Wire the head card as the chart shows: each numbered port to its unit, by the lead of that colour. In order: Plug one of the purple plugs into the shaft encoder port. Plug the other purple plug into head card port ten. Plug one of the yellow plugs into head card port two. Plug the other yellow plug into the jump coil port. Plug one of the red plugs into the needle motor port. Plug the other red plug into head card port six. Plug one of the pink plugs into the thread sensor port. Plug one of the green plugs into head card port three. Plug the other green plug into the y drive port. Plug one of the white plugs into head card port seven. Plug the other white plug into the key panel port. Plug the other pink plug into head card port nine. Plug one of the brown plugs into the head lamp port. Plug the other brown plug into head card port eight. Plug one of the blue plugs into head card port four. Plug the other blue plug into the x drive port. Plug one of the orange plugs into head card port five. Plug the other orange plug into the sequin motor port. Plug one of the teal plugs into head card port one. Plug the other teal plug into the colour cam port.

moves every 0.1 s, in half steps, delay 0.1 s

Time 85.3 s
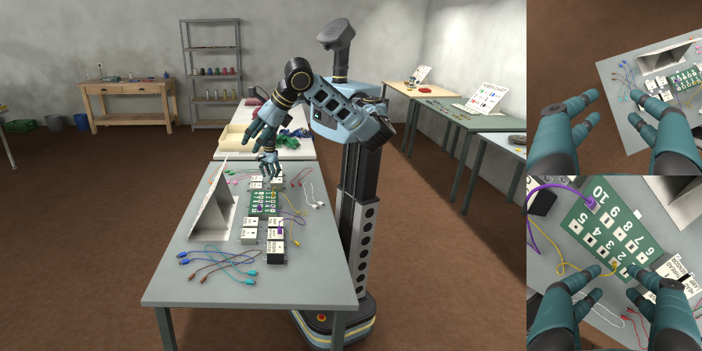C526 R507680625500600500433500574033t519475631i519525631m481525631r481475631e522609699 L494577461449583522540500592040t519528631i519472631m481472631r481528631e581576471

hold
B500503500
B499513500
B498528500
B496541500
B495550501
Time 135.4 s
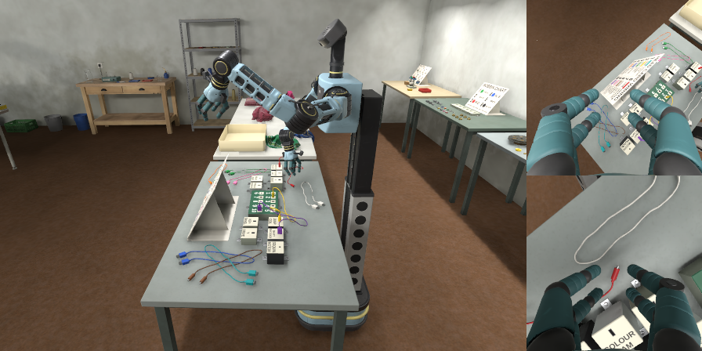C526 R544702677521597485439501421034t519475631i519525632m481525631r481476631e572617743 L450577545463583541574500567040t519528631i519472631m481472631r481528631e533576518

hold
hold
hold
hold
hold
R501498502
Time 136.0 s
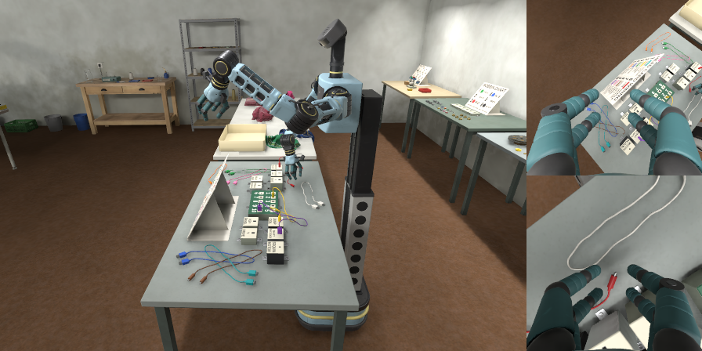C526 R545706675520597485440500420034t519475631i519525632m481525631r481476631e571620741 L450577545463583542574500567040t519528631i519472631m481472631r481528631e533576518

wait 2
R503520505t500501500i500499500m500499500
R505542509500502500500
R505562509
R504566507
R502556504
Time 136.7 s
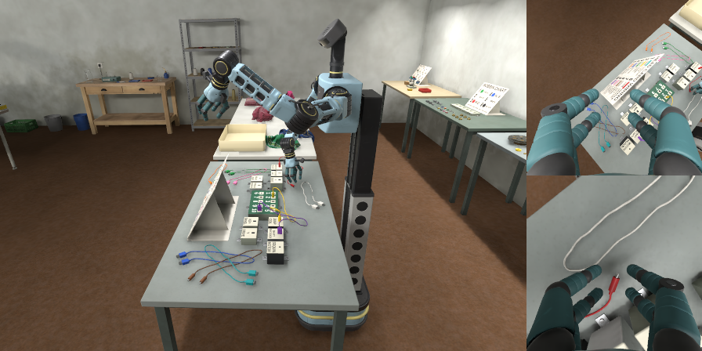C526 R546713676521597484439500421032t519476631i519524632m481524631r481476631e572621740 L450577545463583542574500567040t519528631i519472631m481472631r481528631e533576518

R504542503
R503528501
R503518501
R502510499
Rt500505500i500494500m500495500r500505500
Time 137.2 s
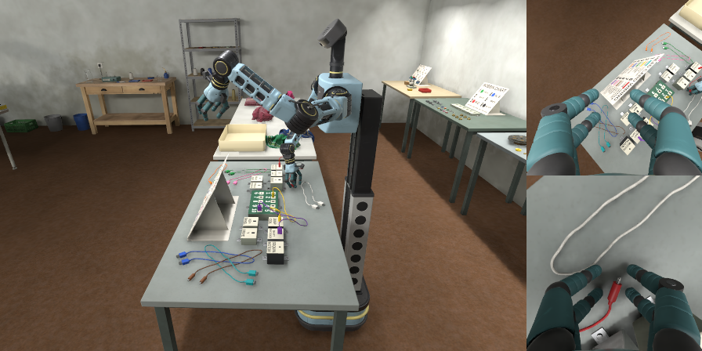C526 R546720676521597484439500421032t519476631i519524632m481524631r481476631e572625737 L450577545463583542574500567040t519528631i519472631m481472631r481528631e533576518

hold
Rt500505500i500494500m500495500
Rt500505500i500494500m500495500r500505500
Rt500505500i500494500m500495500r500505500
Rt500505500i500494500m500495500
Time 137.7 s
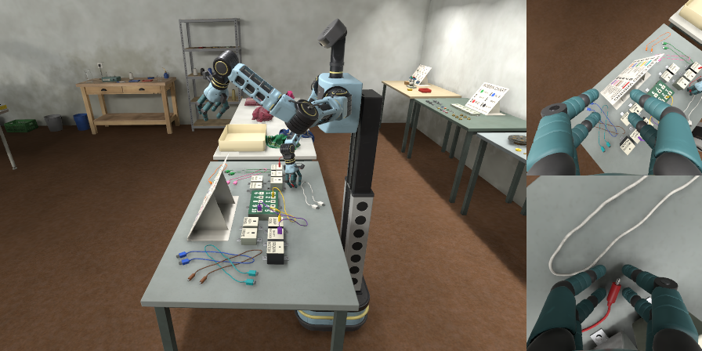C526 R546721676520597484439500421018t519483631i519517632m481518631r481481631e572625737 L450577545463583542574500567040t519528631i519472631m481472631r481528631e533576518

Rt500505500i500494500m500495500r500505500
Rt500505500i500494500m500495500r500505500
Rt500505500i500494500m500495500
Rt500505500i500494500m500499500r500499500
Rt500505500i500495499
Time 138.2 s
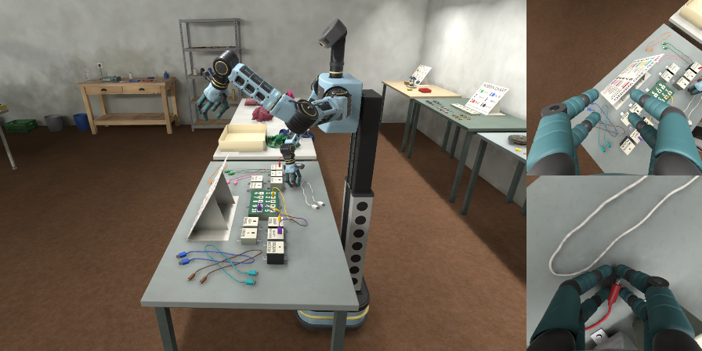C526 R546720676520597484439500421002t519490631i519509632m481514632r481486631e572625737 L450577545463583542574500567040t519528631i519472631m481472631r481528631e533576518

Rt500505500m500500499
Rt500500499m500496499r500504499
Rt500499499i500499499
Rt500498500i500501500r500505500
R501496502t500498500i500503500m500496500r500505500
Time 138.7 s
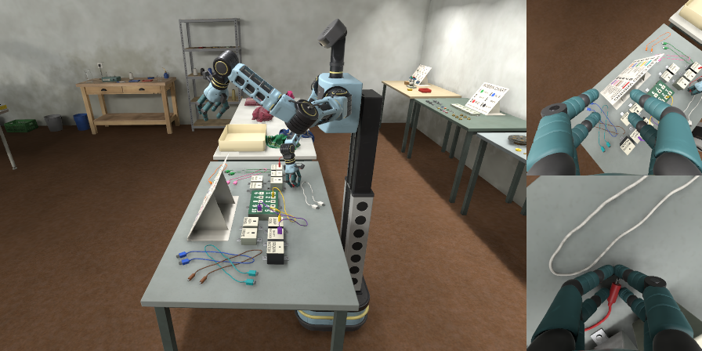C526 R546721676520597484439500421000t519492631i519506631m481514631r481486631e572625737 L450577545463583542574500567040t519528631i519472631m481472631r481528631e533576518

R501488502
R503472501499502498500m500495499r500506499
R502456495499504498500m500494498
R499450469500520500500m500493498r500507498
R494454437500538500500m500493498r500507498
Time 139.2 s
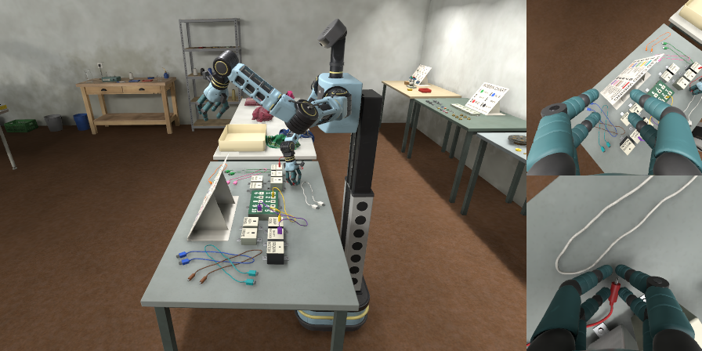C526 R546716675521597484438500422003t519490631i519509631m481512632r481488632e572624738 L450577545463583542574500567040t519528631i519472631m481472631r481528631e533576518

R493468409500556500500m500498499r500502499
R492482394500564500500m500501500r500499500
R490492386500568500500
R490500386498570501500
R491514392498568501500r500499500
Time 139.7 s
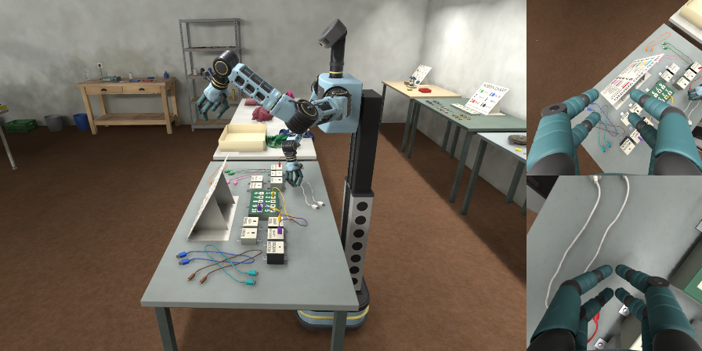C526 R544711656513597478412501452003t519490631i519509631m481509631r481491631e573630732 L450577545463583542574500567040t519528631i519472631m481472631r481528631e533576518

R492528403499562503500
R495544435501542502500
R499550464
R501542488498508501500
R502528499498502501500
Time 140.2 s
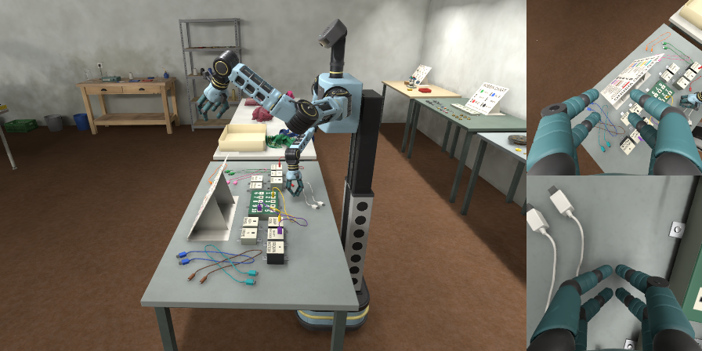C526 R542718640505597475401501483003t519490631i519509631m481509631r481491631e575640718 L450577545463583542574500567040t519528631i519472631m481472631r481528631e533576518

hold
R502506504
hold
hold
hold
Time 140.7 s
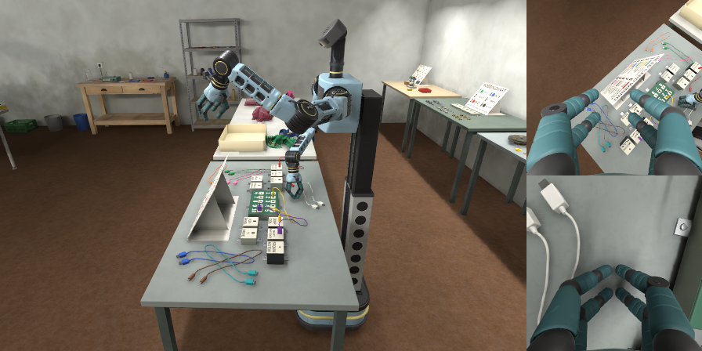C526 R542720640505597474401500484003t519490631i519509631m481509631r481491631e576640716 L450577545463583542574500567040t519528631i519472631m481472631r481528631e533576518

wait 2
Rt500494500i500507499m500507500r500494500
Rt500485500i500516499m500516500r500484500
Ri500515500r500485500
hold
Rm500505500
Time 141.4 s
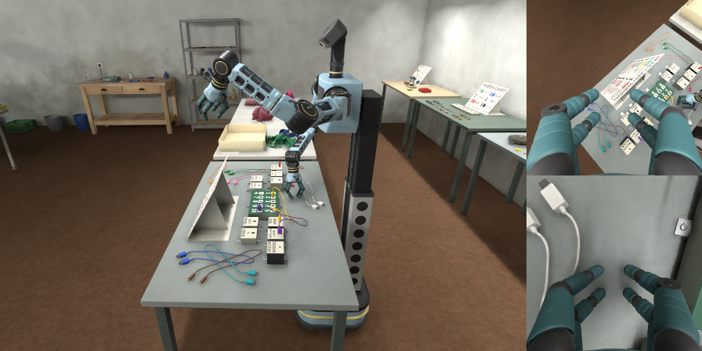C526 R542720640505597474401500484029t519477631i519522631m481522631r481478631e576640716 L450577545463583542574500567040t519528631i519472631m481472631r481528631e533576518

hold
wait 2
R503486501e493496508
R503468501501502502500
R501440502
R501424502
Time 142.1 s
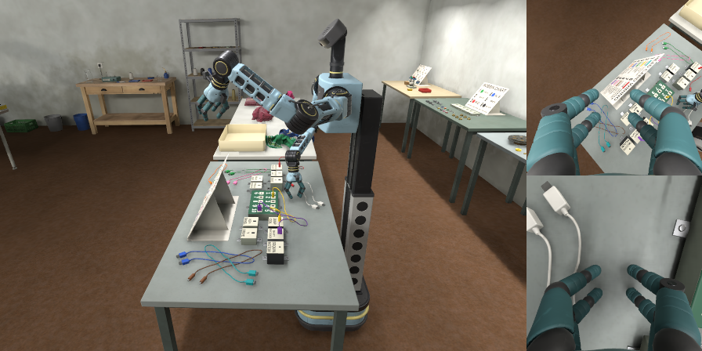C526 R542719640504597474401500484034t519475631i519525631m481525631r481475631e575640717 L450577545463583542574500567040t519528631i519472631m481472631r481528631e533576518

R501436502
R503462501
hold
hold
hold
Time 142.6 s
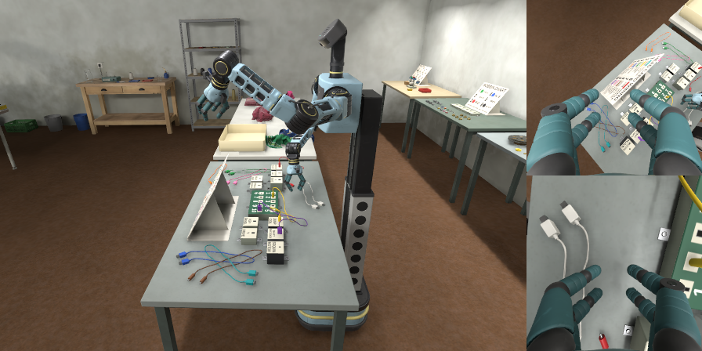C526 R542708640504597475401500485034t519475631i519525631m481525631r481475631e575638720 L450577545463583542574500567040t519528631i519472631m481472631r481528631e533576518

hold
R505478513498484501500
R509456525497468504500
R513434538497446504500
R517424545497430504500
R517422550496418502500
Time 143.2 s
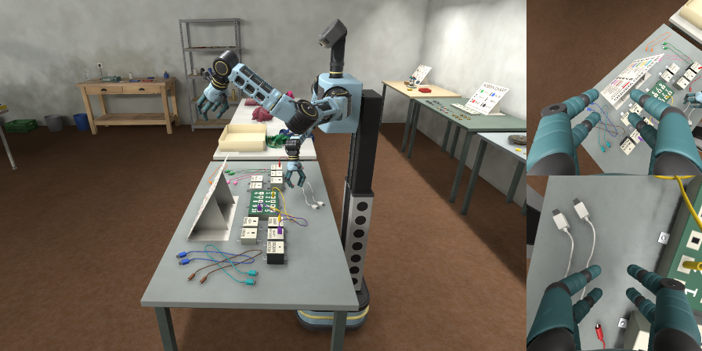C526 R543703643506597475404498471034t519475631i519525631m481525631r481475631e574636724 L450577545463583542574500567040t519528631i519472631m481472631r481528631e533576518

R515424551496412500500
R516428552495412498500
R515432555495412496500
R515440564496412493500
R514448574496412488500
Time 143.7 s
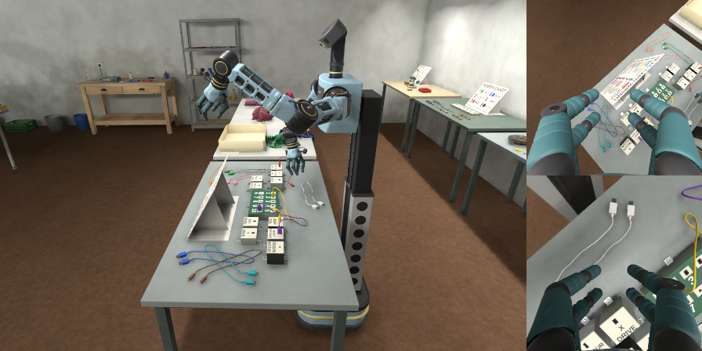C526 R546687653519596479437495423034t519475631i519525631m481525631r481475631e567626734 L450577545463583542574500567040t519528631i519472631m481472631r481528631e533576518

R514460587495412482500
R513470602496416475500
R514482621494422467500
R512488636495432460500
R514494630502454465500
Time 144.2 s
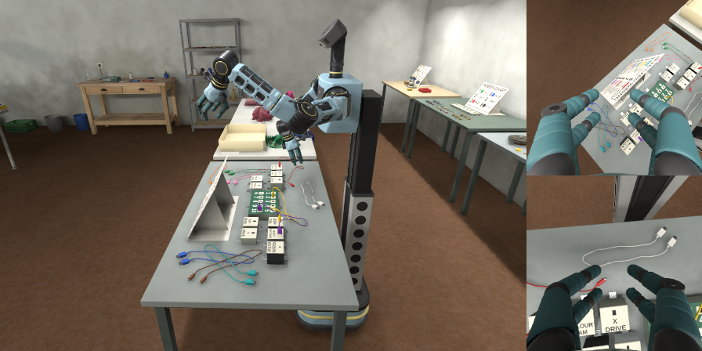C526 R548679672539592493491496400034t519475631i519525631m481525631r481475631e563616742 L450577545463583542574500567040t519528631i519472631m481472631r481528631e533576518

R512496609509476475500
R510498571
R508500537508498494500
R505500513
hold
